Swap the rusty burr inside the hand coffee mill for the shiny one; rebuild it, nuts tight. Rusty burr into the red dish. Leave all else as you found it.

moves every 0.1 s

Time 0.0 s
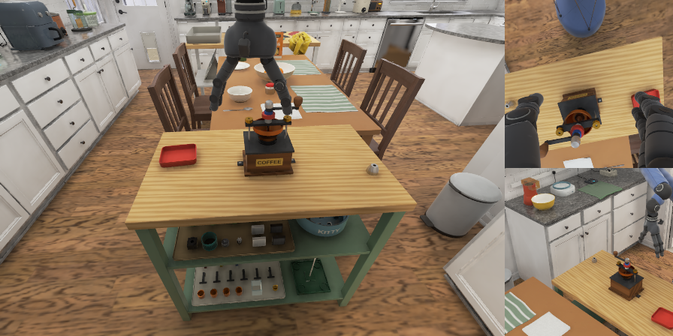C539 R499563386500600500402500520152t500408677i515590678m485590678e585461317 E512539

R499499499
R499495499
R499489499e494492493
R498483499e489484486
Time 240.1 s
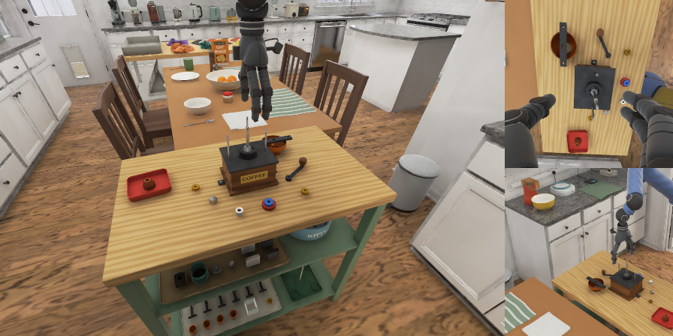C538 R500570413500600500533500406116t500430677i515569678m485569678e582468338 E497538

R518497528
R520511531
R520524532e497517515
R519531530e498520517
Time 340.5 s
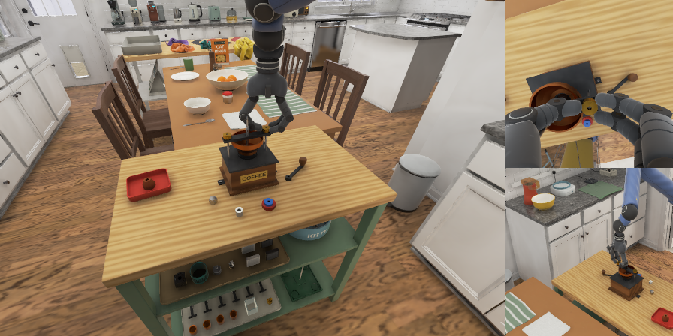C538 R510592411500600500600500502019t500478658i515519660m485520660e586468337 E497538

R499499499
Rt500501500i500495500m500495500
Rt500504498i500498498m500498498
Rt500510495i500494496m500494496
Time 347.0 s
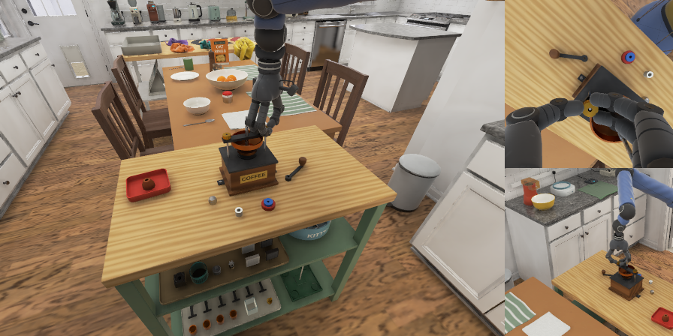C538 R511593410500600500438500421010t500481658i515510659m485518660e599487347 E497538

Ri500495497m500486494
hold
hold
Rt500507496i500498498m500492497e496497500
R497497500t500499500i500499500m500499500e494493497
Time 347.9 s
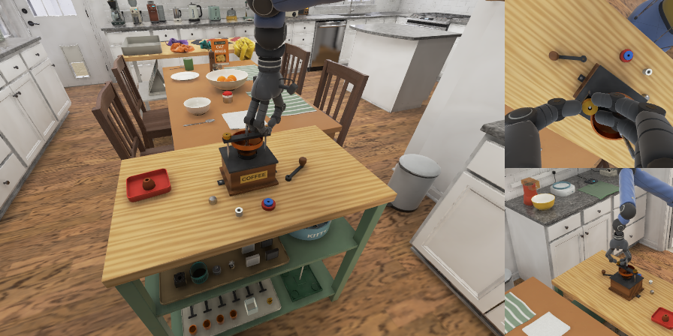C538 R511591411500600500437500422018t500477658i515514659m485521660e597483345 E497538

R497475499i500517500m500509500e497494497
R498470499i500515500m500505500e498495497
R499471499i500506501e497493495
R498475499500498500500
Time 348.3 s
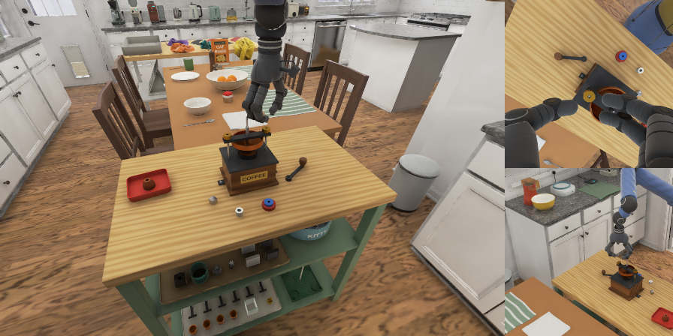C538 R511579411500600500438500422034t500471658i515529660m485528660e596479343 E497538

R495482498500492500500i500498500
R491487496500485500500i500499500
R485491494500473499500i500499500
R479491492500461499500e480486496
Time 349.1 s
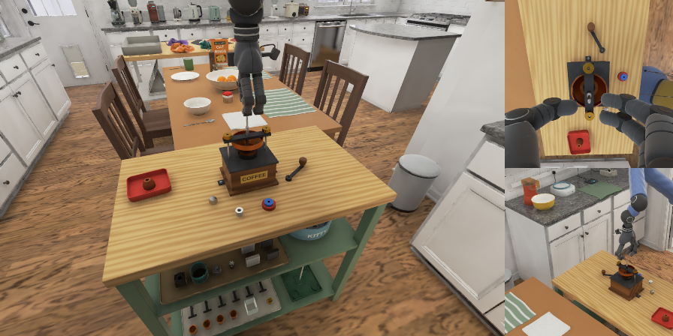C538 R496573406501600500534500406034t500471658i515528660m485528660e583468338 E497538

R474500490500451501500e478489494
R475501490500452500500
R476503491500454500500
R477505491500457501500
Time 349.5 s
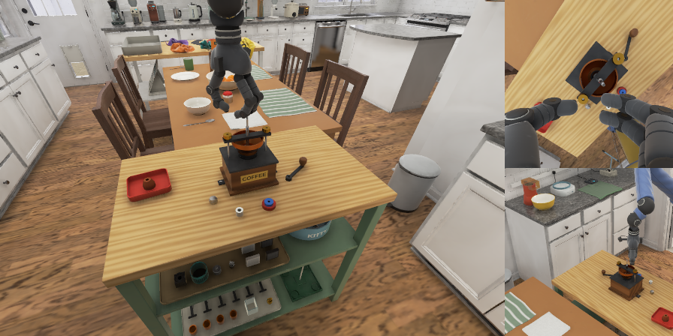C538 R485574402501600500587499450034t500471658i515528660m485528660e573462335 E497538

R482507493500466501500
R489508495500478500500
R494512497500489500500
R497517498
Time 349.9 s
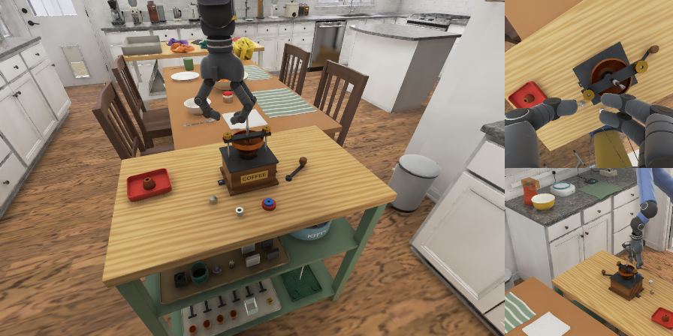C538 R481579401501600500597499477034t500471658i515528660m485528660e568461335 E497538

R498521499500499501500e501510510
R499523499
R499522498
R499520498
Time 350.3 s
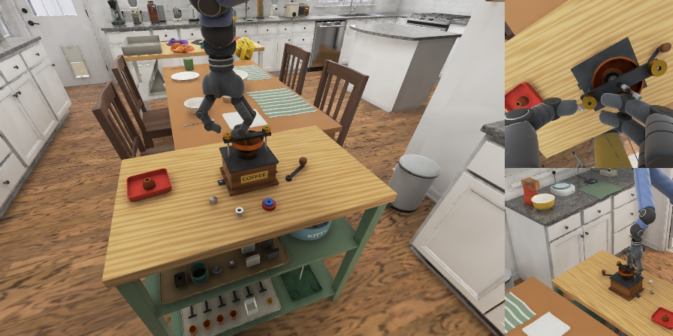C538 R481589400500600500598500478034t500471658i515528660m485528660e568466338 E497538

R499513499
R499506499
hold
R500500499
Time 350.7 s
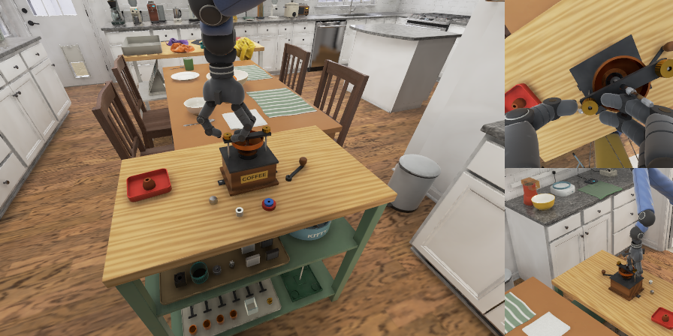C538 R481592400500600500597500478034t500471658i515528660m485528660e569468340 E497538

hold
R499499499
Rt500504500i500496500m500496500
Rt500512500i500488500m500489500
Rm500489500
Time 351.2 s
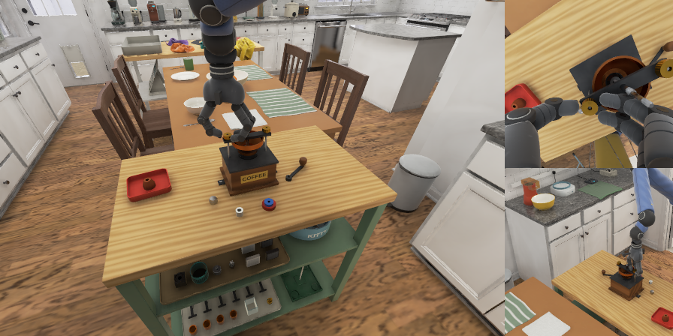C538 R481592400500600500597500478025t500476658i515523660m485524660e569468340 E497538

Rt500509500i500490500m500489500
Rt500495500i500495500m500495500
Rt500498498i500498499m500499499
Rt500505495i500495496m500496496
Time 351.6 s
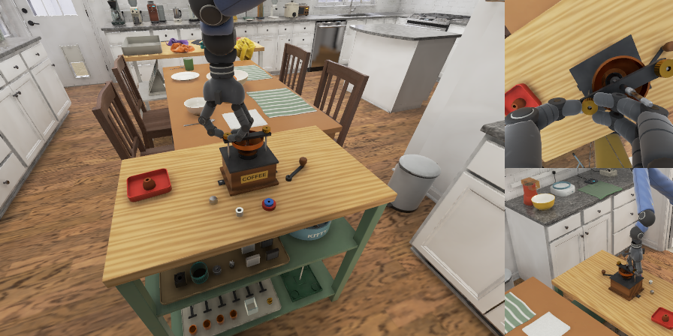C538 R481592401500600500597500478016t500477659i515516660m485516660e569468340 E497538

Rt500513493i500492495m500492495
R499499499500502499500t500513493i500491495m500491495
R499498499500510499500t500513494i500489495m500489496
R500498499500521500500t500513494
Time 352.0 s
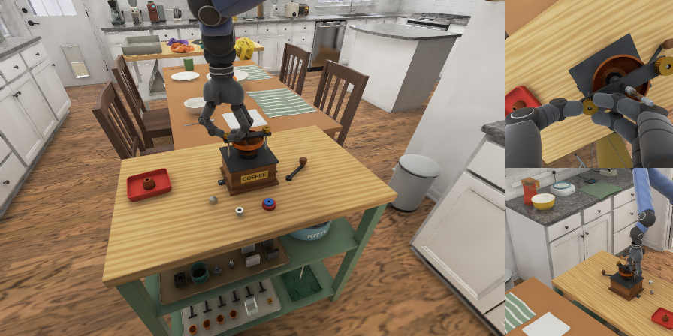C538 R481593400501600500596499472012t500480657i515515659m485515659e569468341 E497538

R500498499501535500500i500489495
R500498499501545500500m500489495e508515512
R499498499500550500500i500492496
R499499499500551500500
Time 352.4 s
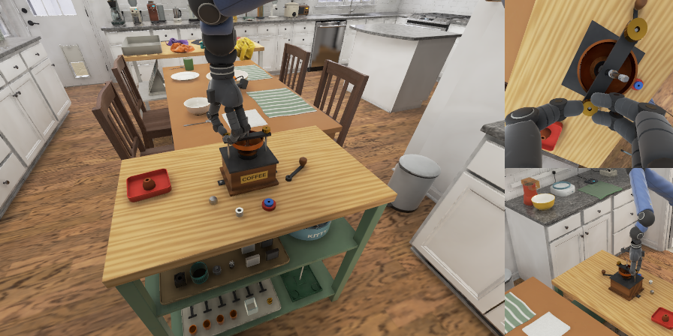C538 R481593401500600500562500422011t500480657i515512659m485516660e573474345 E497538

R499499499500551500500e507517511
R499499498500552499500
R499499498500552499500m500486493
R499499498500552499500e505517511
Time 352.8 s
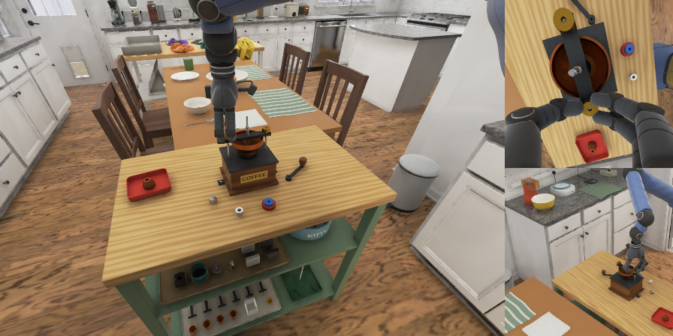C538 R482592401500600500492500400011t500481658i515512659m485517660e576481349 E497538

R499499498501551499500
R497498498501550499500
R496498499500547500500i500497498m500484492e502514509
R497499500500532500500
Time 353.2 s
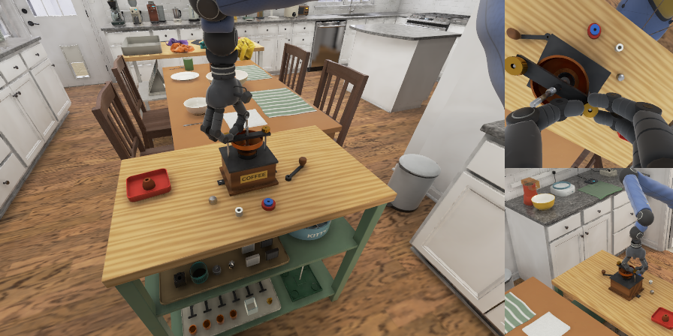C538 R482593400500600500427500431008t500482657i515507656m485518660e579487353 E497538

R497498500t500514493i500499500m500481491
Rt500512494i500500501
Ri500501502
Rt500509496m500486494
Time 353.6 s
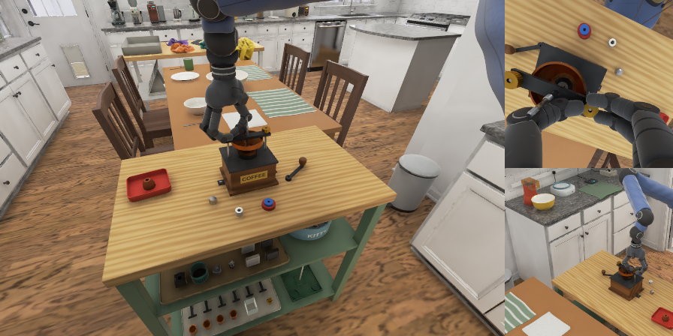C538 R482593400499600500421500439007t500482658i515505656m485518661e579487353 E497538

R496498501t500504498i500501500m500494497e495497499
Rt500499500m500500499e493493497
R496497501t500498500i500502500m500502500e493491495
R497496501t500497500i500504500m500503500e493491495
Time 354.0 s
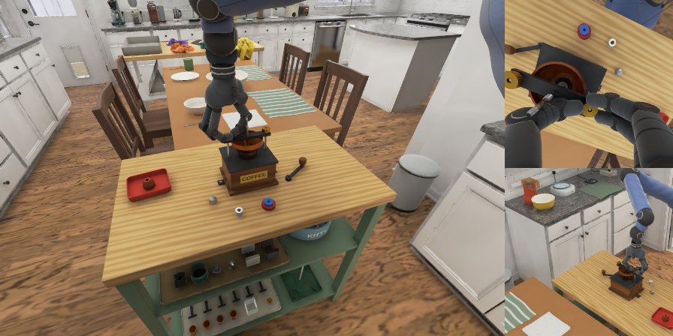C538 R482592400500600500421500439010t500480658i515505656m485520661e578484352 E497538

R497491501t500496500i500506500m500504500e494488493
R497485501t500488501i500521502m500510499e493484491
R497476501500501500500t500490501i500524503m500507499e492478486
R497468500t500495500i500519503m500504499e492477484
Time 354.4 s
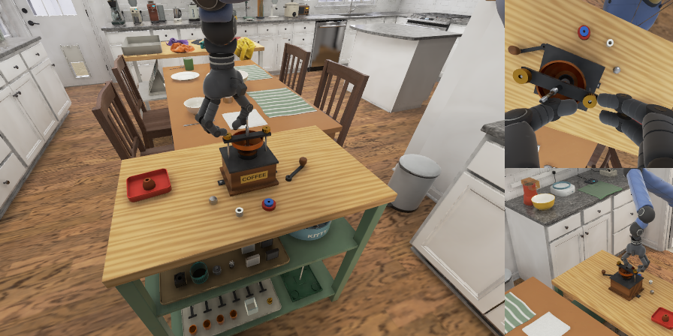C538 R481585401500600500420500440034t500470659i515525658m485528660e576477347 E497538

R499468498i500507502
R500473497t500501500i500500501m500499500
R501483492500498500500t500501500
R503494485500496500500
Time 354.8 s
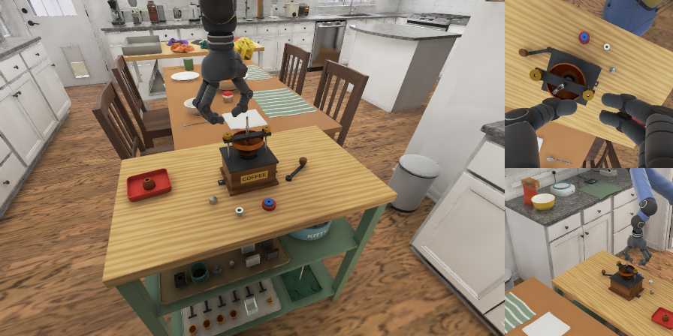C538 R482576398500600500421500438035t500471659i515528660m485528660e576471342 E497538

R506508473500494499500
R508520464500492499500e519505500
R508530460500491500500e521509503
R508535462499491500500e520513506
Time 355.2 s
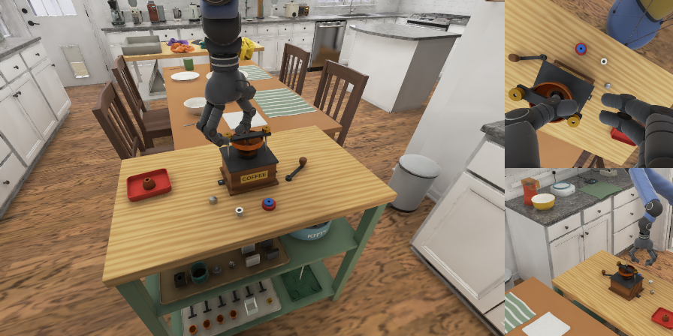C538 R486586384500600501429501429034t500471658i515528660m485527660e583472341 E497538

R508538464499492500500e517517509
R507541466499493500500
R506543470499493500500e514529518
R505545472499494500500e510531520
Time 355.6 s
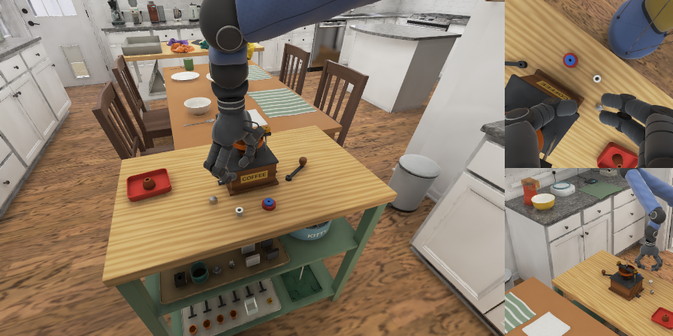C538 R489604371500600500437500422034t500471658i515528660m485527660e589480346 E497538

R504547478500495500500e505529519
R503547482500496500500e501527518
R502539488e499524515
R501529493500499500500e499519511
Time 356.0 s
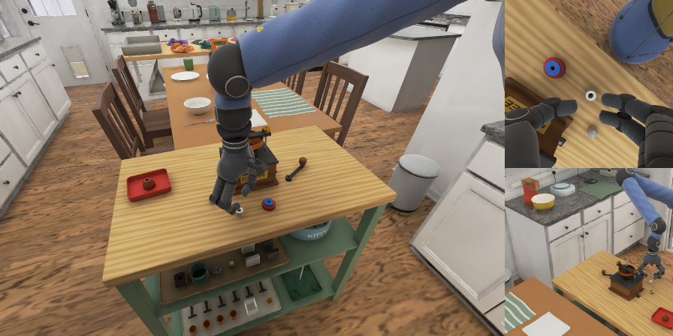C538 R490623364501600500441500419034t500471658i515528660m485527660e589491353 E497538

R500517497
R499507499
R499502499
hold
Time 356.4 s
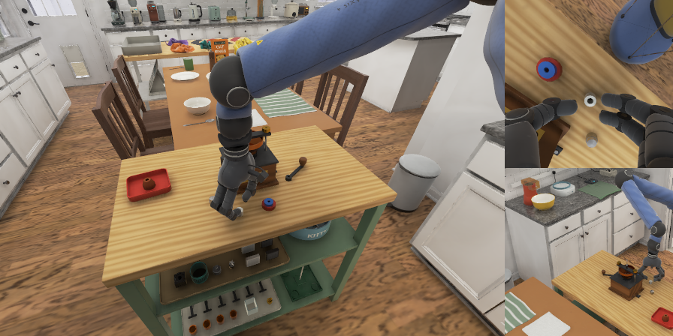C538 R490627364500600500441500419034t500471658i515528660m485527660e588494355 E497538

hold
hold
R499504499
R499510498
R499514498
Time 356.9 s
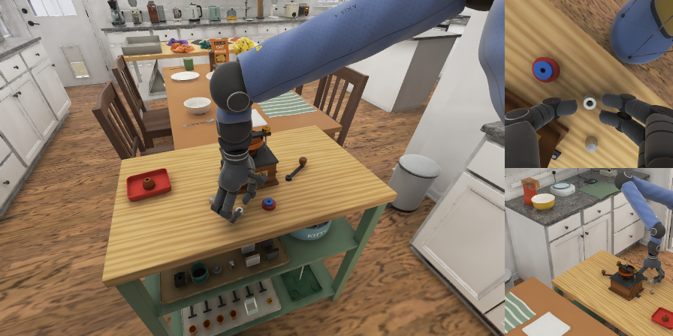C538 R490630364500600500441500419034t500471658i515528660m485527660e588496356 E497538

R499514499
R499511499
R499506499
hold
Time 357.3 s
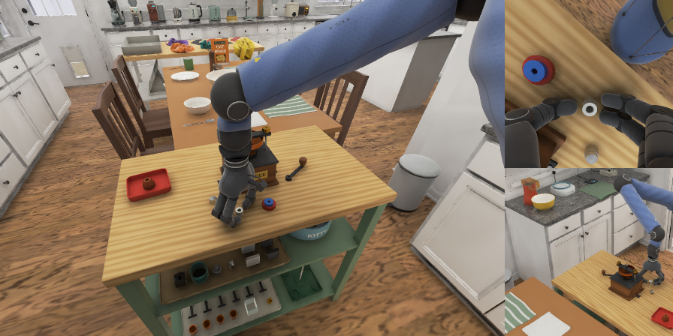C538 R490634364500600500441500419034t500471658i515528660m485527660e587499358 E497538

hold
hold
Rt500504500i500495500m500495500
hold
Rt500504500i500495500m500495500
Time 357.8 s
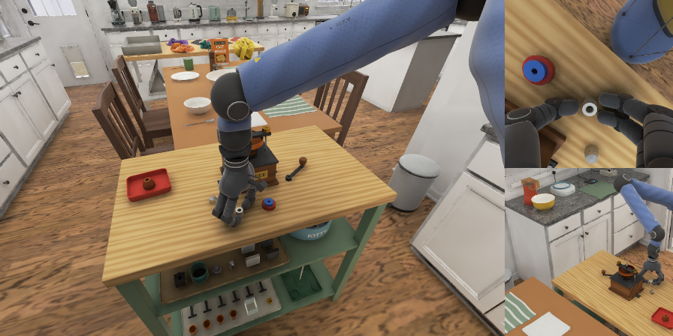C538 R490634364500600500441500419027t500474659i515524660m485523660e587499358 E497538

Rt500503500i500495500m500495500
Rt500503500i500495500m500495500
Rt500503500i500495500m500495500
Rt500504500i500495500m500495500
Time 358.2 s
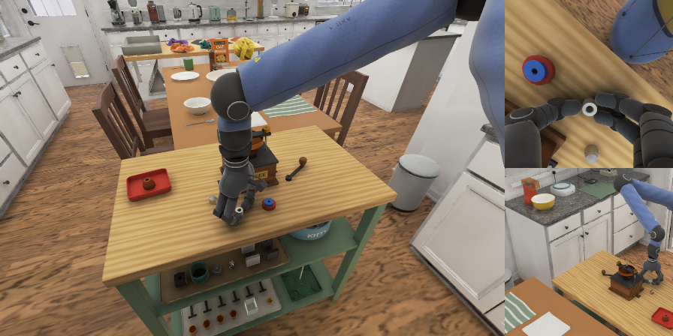C538 R490634364500600500441500419018t500477659i515518660m485518660e587499358 E497538

Rt500504500i500495500m500495500
Rt500504500i500495500m500495500
Rt500499500i500495500m500498500
Rt500500499i500500499
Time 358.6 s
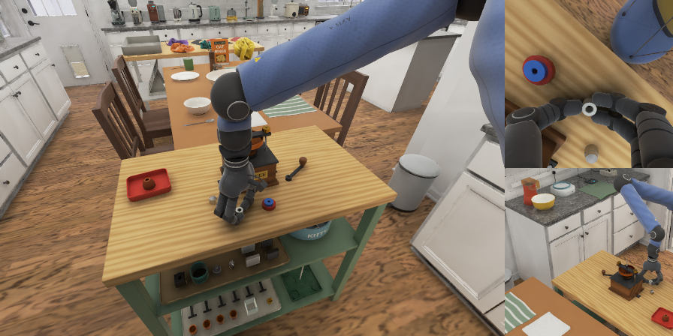C538 R490634364500600500441500419013t500479659i515513660m485515661e587499358 E497538

Rt500503498i500499499m500498498
Rt500507496i500498498m500496497
Rt500506498m500496498
R499495499i500496498m500495498
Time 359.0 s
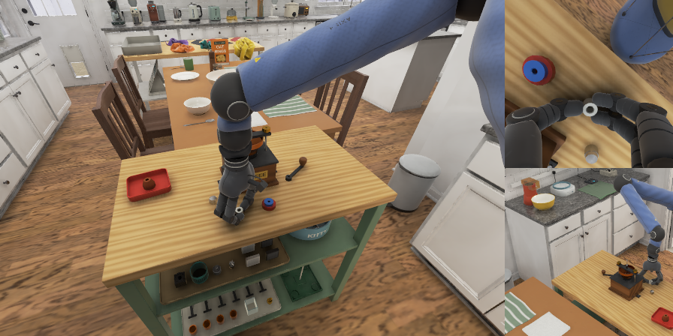C538 R490634364500600500441500419010t500481658i515514659m485514660e587499358 E497538

R499489499e503493496
R499477500500499500500e505486492
R499464502t500505498e508480488
R500454504500499500500e510475484
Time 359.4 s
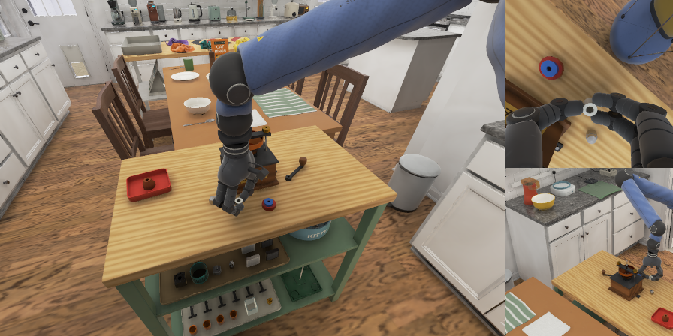C538 R490623364500600500442500419010t500481658i515514659m485514660e589493355 E497538

R500450507500498500500e510473481
R501449512500497500500i500495498m500494498e508474481
R502450516499496499500t500506497i500494498m500494497e506476482
R501451521499495500500e503478483
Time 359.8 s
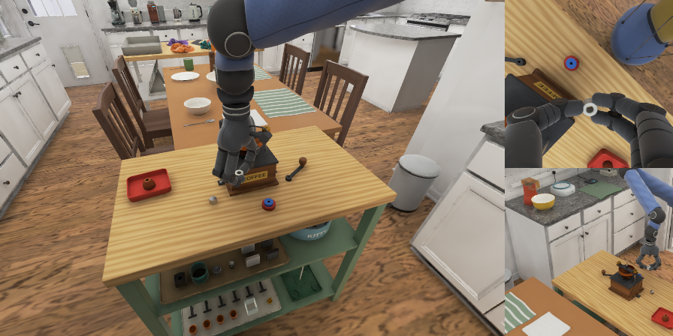C538 R491601370500600500446500416010t500482658i515514660m485514660e592482346 E497538

R502454524500494500500t500507497i500494497m500493496e501479484
R503456527500494499500
R503459531500493499500
R503462536501491500500
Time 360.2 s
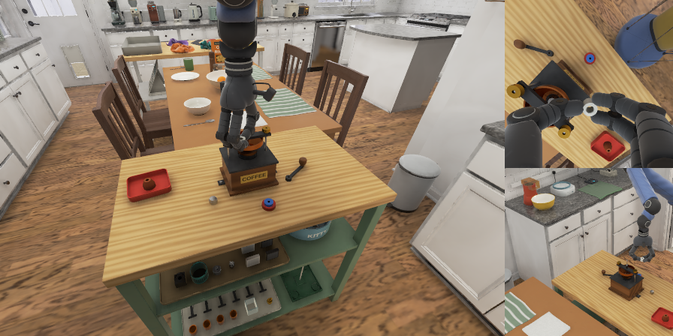C538 R493583383500600499455499411009t500482658i515513660m485514660e592473340 E497538

R504467539501490500500e488486491
R505472540500491499500
R504479541501491499500
R503489534501492500500
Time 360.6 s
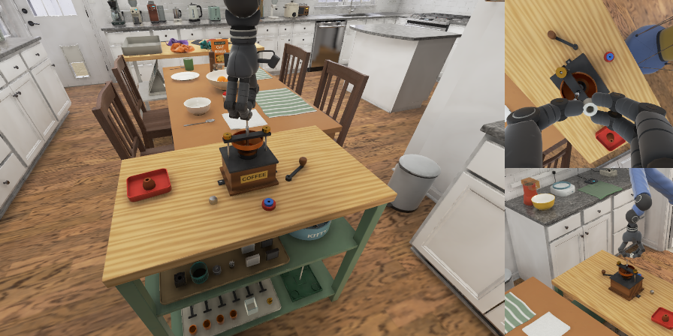C538 R495573401500600499468499405009t500482658i515513660m485514660e585468337 E497538

R503500523501494500500
R502506512
R500506504501499499500
hold
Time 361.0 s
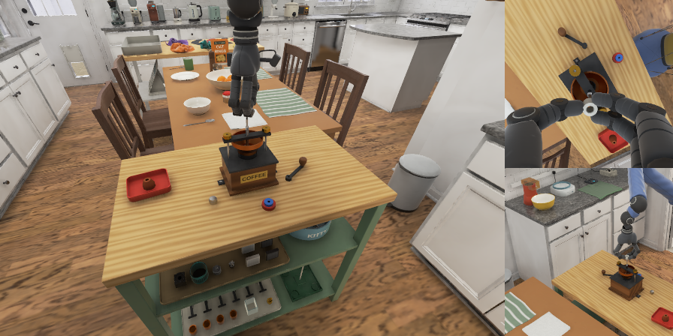C538 R496575406500600499472499404009t500482658i515513660m485514660e583469339 E497538

R498500498
R499500498501500500500
R499500499
R499499499
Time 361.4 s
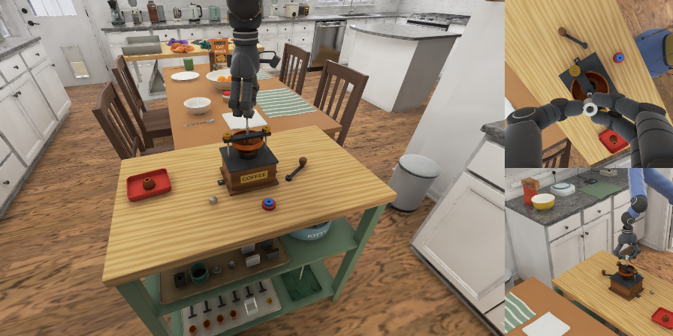C538 R496575406500600500472500404009t500482658i515513660m485514660e583469339 E497538

R498500499
R498502498499500500500
R499504498
R499506498
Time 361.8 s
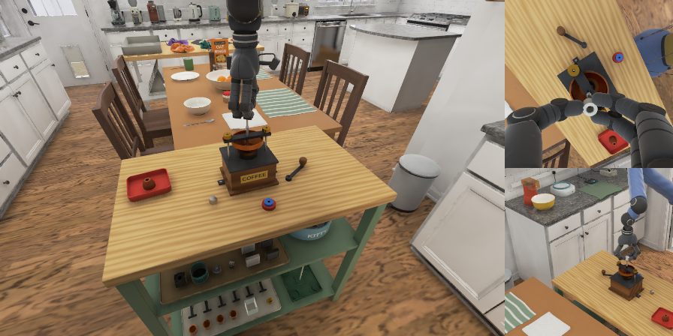C538 R496576406500600499472499404009t500482658i515513660m485514660e583470340 E497538

R499507499e500503503
R499507499t500506498i500493496
R499507498
R499509498
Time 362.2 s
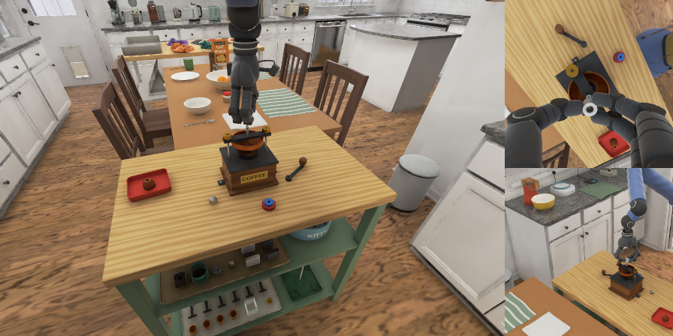C538 R496581405500600499472499404010t500481658i515513660m485514660e583471341 E497538

R499513499
R499517499t500505499i500494497
R499520499t500504499i500495497m500494497
R499520499
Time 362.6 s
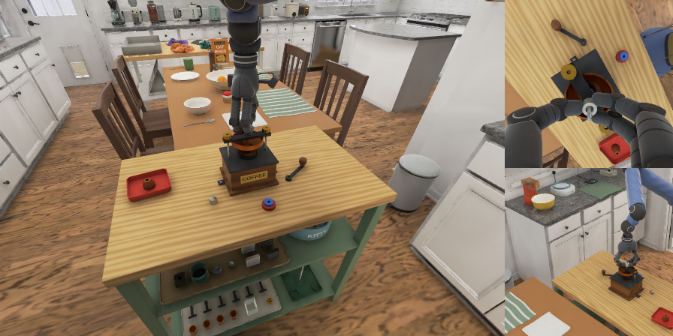C538 R496589406500600499472499404010t500481659i515513660m485514660e584475344 E497538

R499515499
R499509499
R499503499
hold
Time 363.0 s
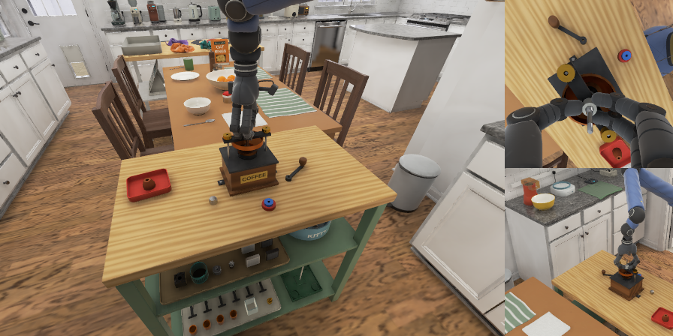C538 R496593406500600499472499404010t500481659i515513659m485514660e584478346 E497538

R499500499t500505498
Rt500506497
Rt500507497i500494497m500493496
Rt500503499i500497499m500496499
R499499499t500500501i500499500m500499500
